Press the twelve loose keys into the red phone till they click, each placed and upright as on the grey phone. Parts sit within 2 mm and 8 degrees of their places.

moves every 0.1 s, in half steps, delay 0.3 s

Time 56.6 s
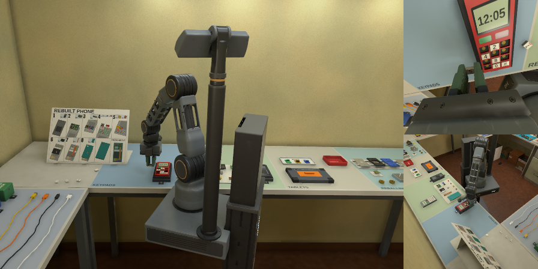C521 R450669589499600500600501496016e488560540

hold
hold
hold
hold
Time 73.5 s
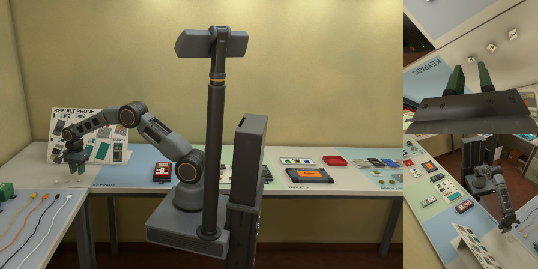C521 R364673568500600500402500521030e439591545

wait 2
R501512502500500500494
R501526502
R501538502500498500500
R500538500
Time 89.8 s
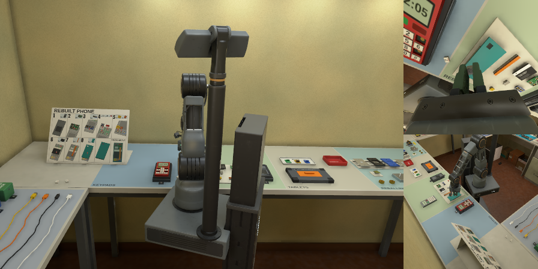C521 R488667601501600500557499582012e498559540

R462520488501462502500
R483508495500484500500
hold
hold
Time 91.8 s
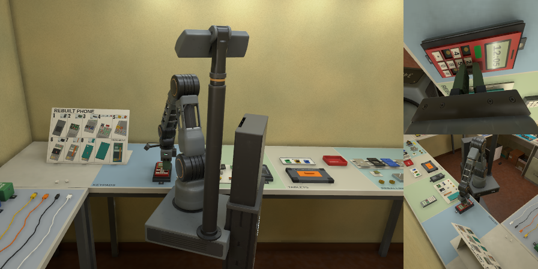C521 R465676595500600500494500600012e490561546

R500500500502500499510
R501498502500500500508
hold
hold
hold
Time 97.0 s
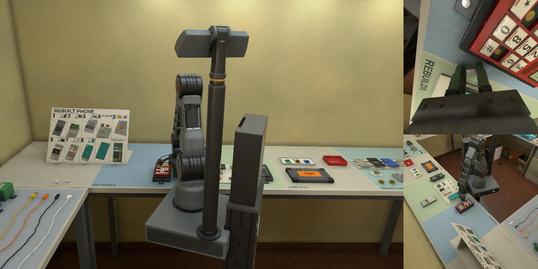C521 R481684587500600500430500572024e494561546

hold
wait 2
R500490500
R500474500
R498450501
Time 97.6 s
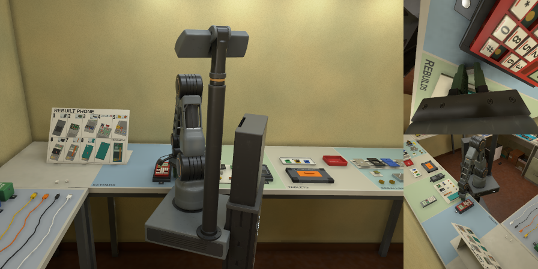C521 R481684587500600500430499571016e494561546

R496434501498508501500
R492446501498532501500
R483470500499558498500
R472490499499578498500
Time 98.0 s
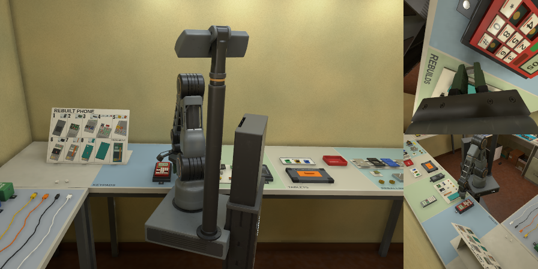C521 R480676587500600501430499572016e495559540

R464496500500590500500
R462500500501596502500
R460500499499598503500
R460500499498598501500
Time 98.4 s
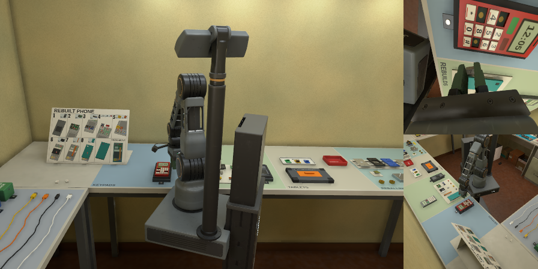C521 R476670587501600500468500595016e497558533

R460500499500598500500
R460502499500598500500
R461500499501598502500
R461500499501598502500
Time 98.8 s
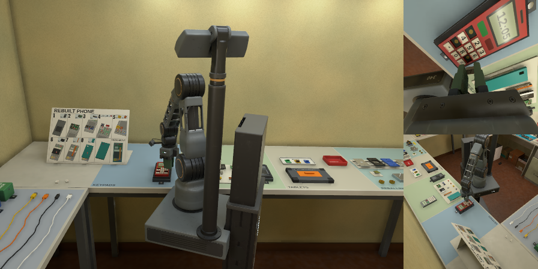C521 R468670587500600500538500593016e495559535

R463502498500596500500
R470508500498584501500
R479512501498568501500
R489510499500540500500
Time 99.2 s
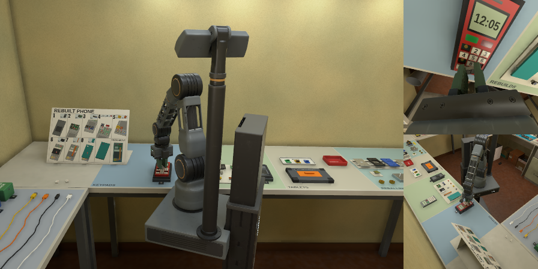C521 R459670586500600500589500546016e492559537

R494504500500518500500
hold
hold
hold
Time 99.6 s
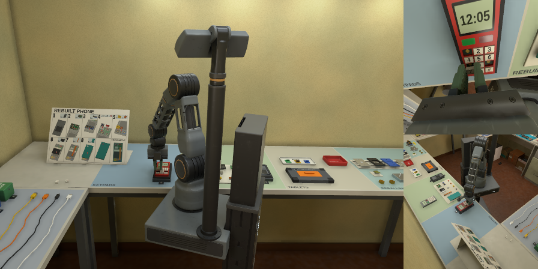C521 R456672586501600500600500507016e489560540

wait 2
R500506500
R500512500
R500516500
R500514500
R500514500
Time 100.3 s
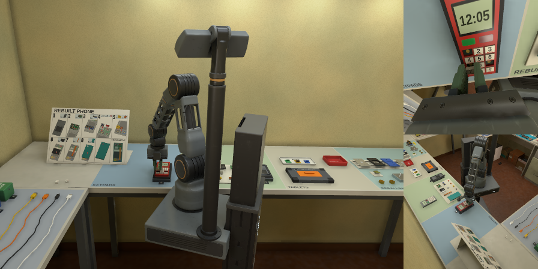C521 R455673586500600499600500506016e489560540

R500512500
R500512500
hold
R500508500
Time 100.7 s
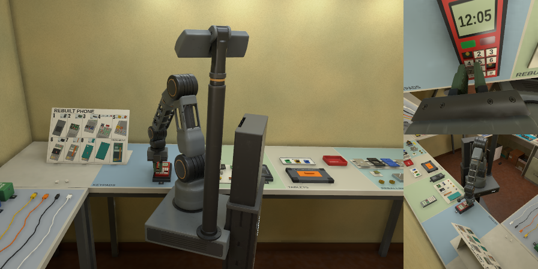C521 R455675586500600499600500506016e487561542

hold
hold
R500504500
R500500500500500500510
R500498500500500500508
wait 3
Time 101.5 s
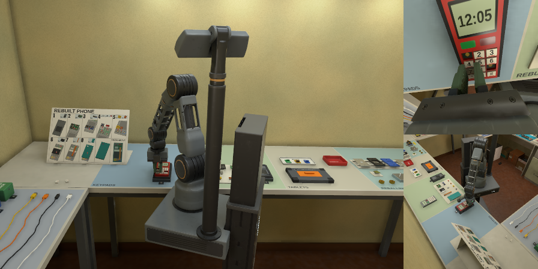C521 R455676586500600500600500506016e487561542

hold
hold
R500494500
R500490500500500500476
R500490500
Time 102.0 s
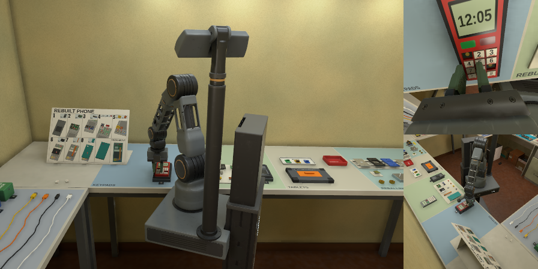C521 R455676586500600500600500506024e487561542

hold
hold
hold
hold
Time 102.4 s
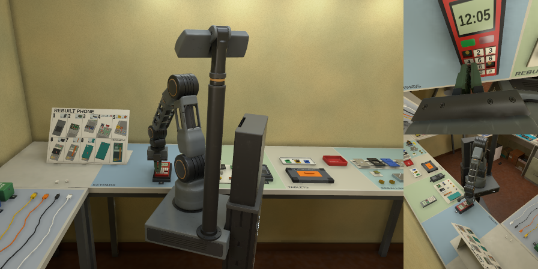C521 R455674586500600500600500506002e488560541

R500508500
R500516500
R500522500
R500524500
R500526500
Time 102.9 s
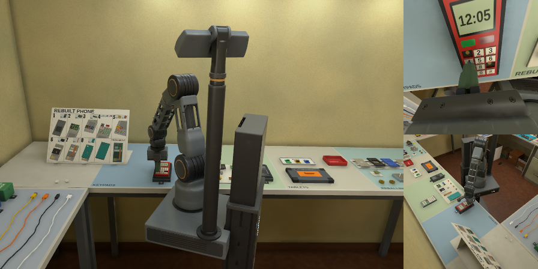C521 R455674586500600500600500506000e488561541

hold
R500526500500500500500
hold
hold
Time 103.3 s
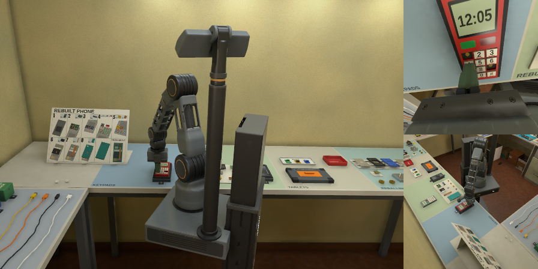C521 R455676586500600500600500506000e487561543

R500514500
R500500500
R493476498500496500500
R480454496500490500530
R446458491500478500500
R413482486500466500500
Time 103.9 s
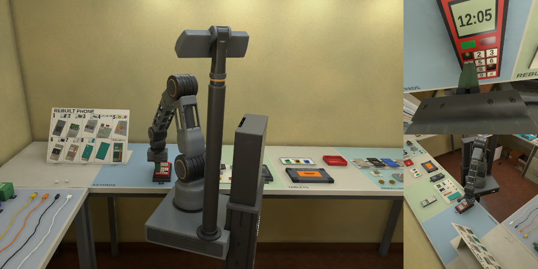C521 R455676586500600500600500506000e487561542

R385498481500460500500
R371500477500458500500
R364500475500456500500
R362500476499456503500
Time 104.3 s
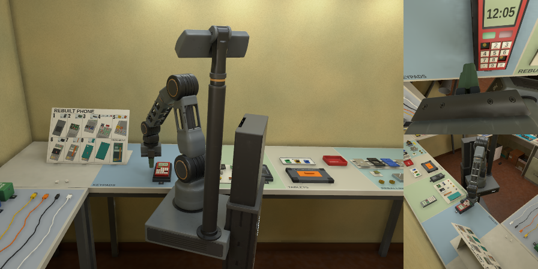C521 R448669585500600500599500517000e486560539

R362502476499458503500
R362502476501458502500
R361502476500456500500
R362500476500456500500
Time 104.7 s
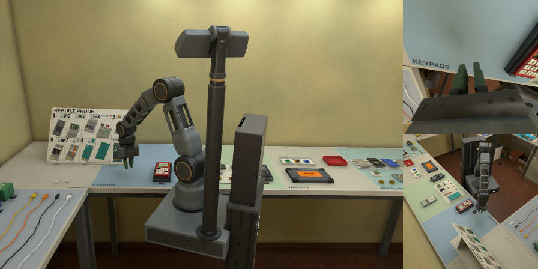C521 R418668579501600500587500549019e472565543

R362500476499456503500
R362502476499456503500
R365508477501456502500
R372514479501458502500
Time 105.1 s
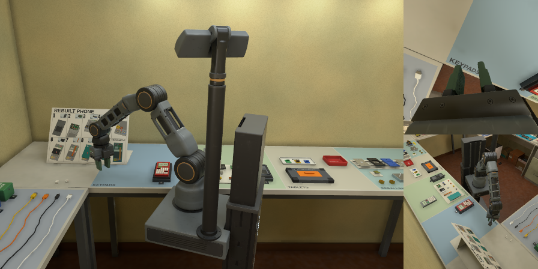C521 R392669574501600500570499571030e455575545

R397520483501464502500
R424524488500470500500
R458518494500482500500
R483508500499492503500
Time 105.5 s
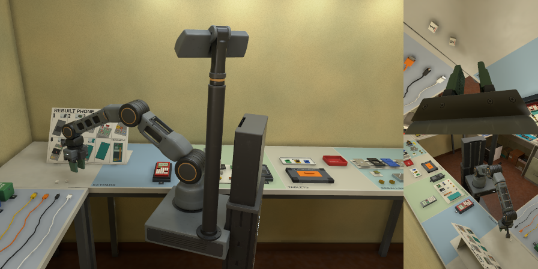C521 R361670568500600500542500591030e438593544

hold
R501500502
hold
hold
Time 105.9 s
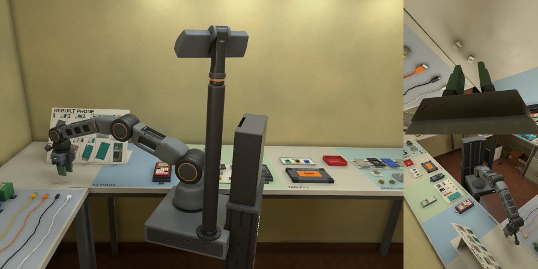C521 R351673566500600500528500596030e431605544

hold
R500504500500476500500
R500508500500448500500
R500514500502420499500
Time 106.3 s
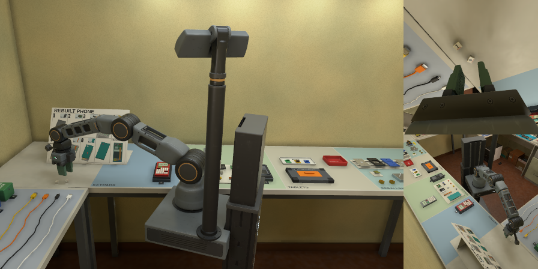C521 R351673566500600500528500596030e431605545

R500518500502406499500
R502518499500410500500
R502514499500426500500
R500506500500456500500
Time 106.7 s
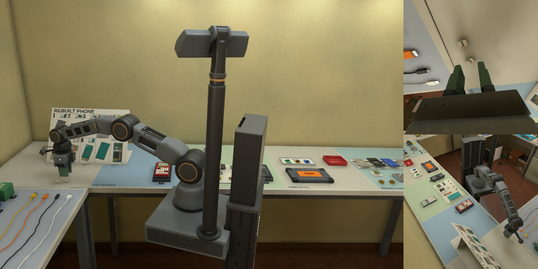C521 R351675566500600500495500600030e431606545

R500502500500482500500
hold
hold
hold
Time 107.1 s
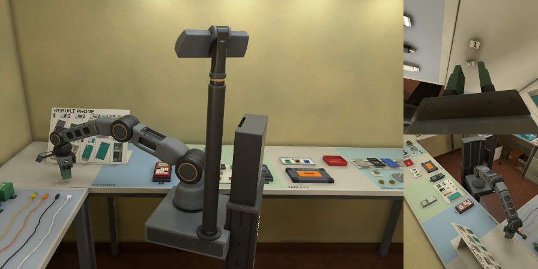C521 R351678566500600500444500583030e430607545

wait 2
R498508501500500500494
R498514501
R500520500
R500522500
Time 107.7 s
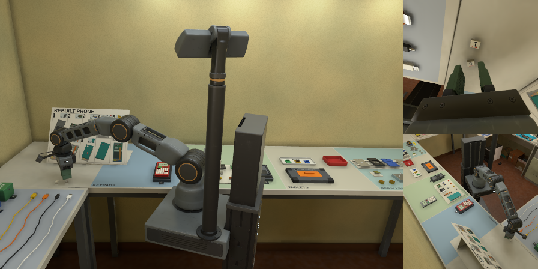C521 R351678566500600500444500583030e430606545

R500520500
R500516500
R500508500
hold
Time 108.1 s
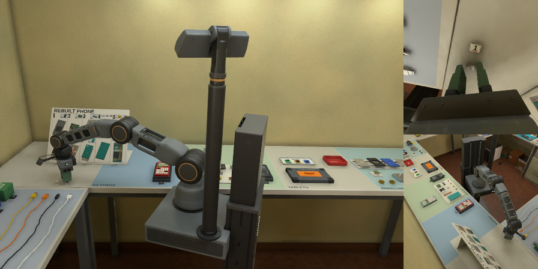C521 R351682566500600500444500583024e429608545

hold
R500500500500500500476
hold
hold
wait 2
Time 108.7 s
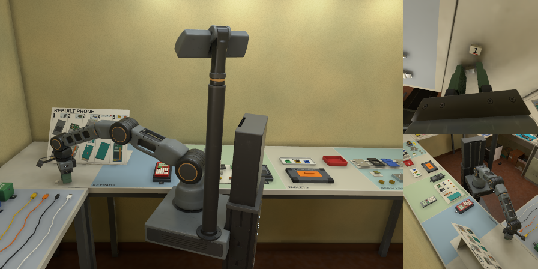C521 R351683566500600500444500583024e429609545

hold
hold
hold
R500490500
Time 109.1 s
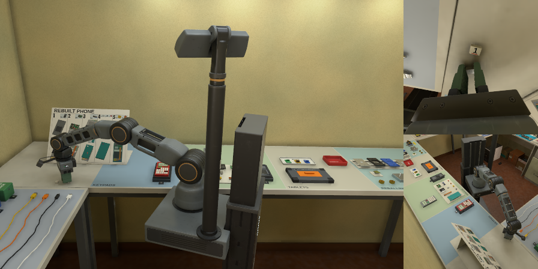C521 R351683566500600500444500583016e429610545

R500474500
R503446501
R509424501500506500500
R532430506500522500500
R561452511500540500500
R597476517500556500500
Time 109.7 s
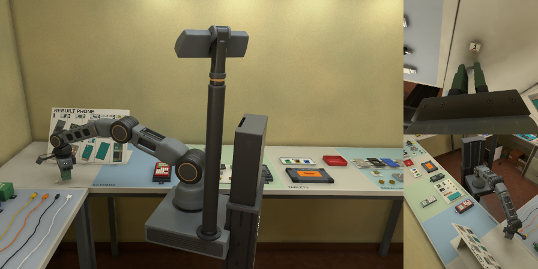C521 R351678566500600500444500583016e430607545

R621492519499564498500
R634498521499568498500
R637500522499568498500
R639500522499568498500
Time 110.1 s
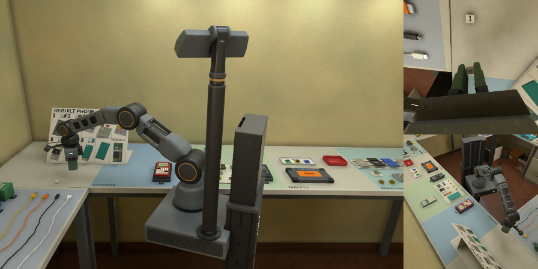C521 R363667568499600500468500595016e440590544

R639502522499568498500
R639502524499568498500
R639500524499568498500
R638500524499568498500
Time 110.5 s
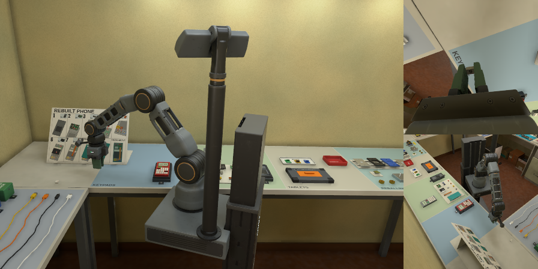C521 R391667573500600500516500599016e457573544

R637500522499568498500
R637500522499568498500
R638500524499568498500
R636508525501568497500
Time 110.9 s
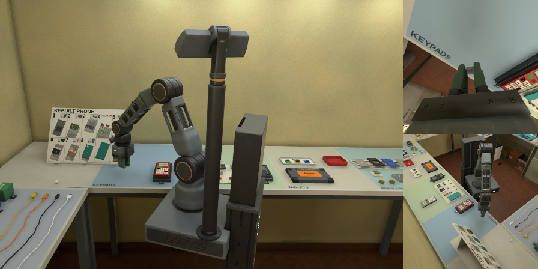C521 R420667578499600500561501579016e475564542

R629516523501568497500
R606524518499560498500
R577526514499548498500
R541518509501528497500
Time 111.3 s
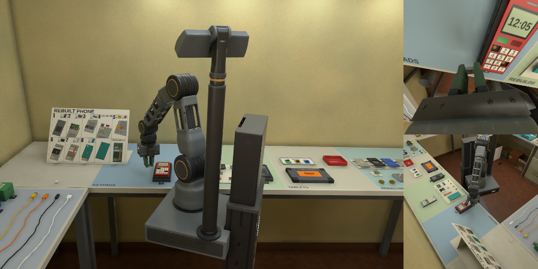C521 R448668584499600500591501540016e489560537

R517508505
R503502501500502500500
hold
hold
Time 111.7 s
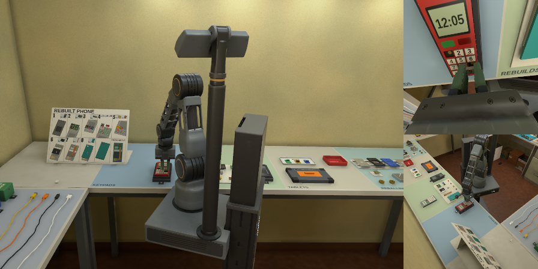C521 R465672586500600500600500507016e493559537

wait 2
R498506501
R498512501
R498514501500502500500
R500514500
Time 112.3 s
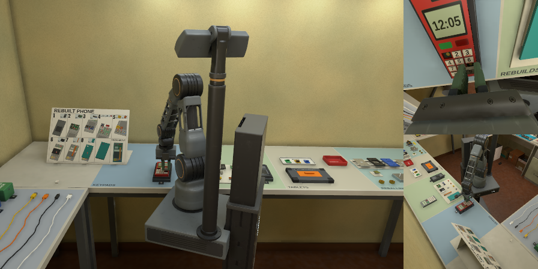C521 R465672587500600500600500506016e493559538

R500514500
R500512500
R500512500
R500508500
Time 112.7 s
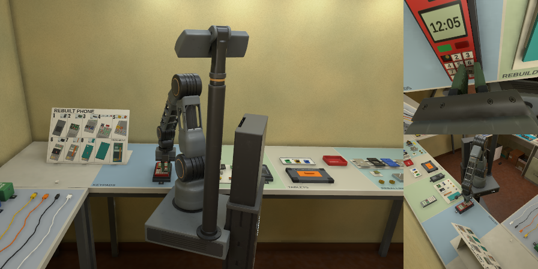C521 R465675587500600500600500505016e492560540

hold
hold
R500504500
R500500500500500500510
R500498500500500500508
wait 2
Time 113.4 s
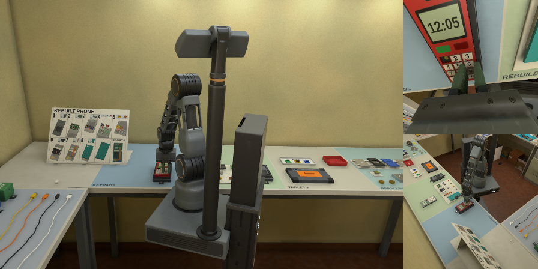C521 R465676587500600500600500505016e491560540

hold
hold
hold
R500494500
